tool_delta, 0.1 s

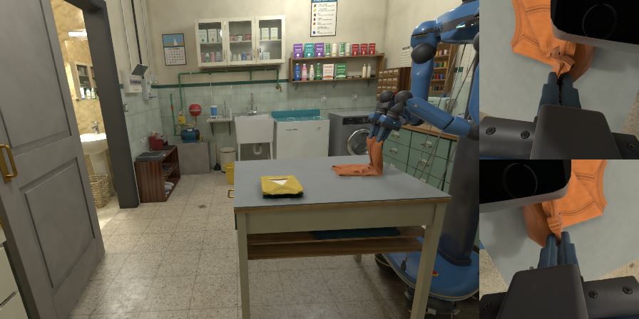R 718 294 1391, -34 93 -12, -94 -33 5, 6. L 712 294 1293, -32 93 16, 94 33 -5, 7. Base. Camera 1298, -1 27 96, 100 5 0

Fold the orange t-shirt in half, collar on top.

R497523520507499501498 L498476519494501499497 B500500500
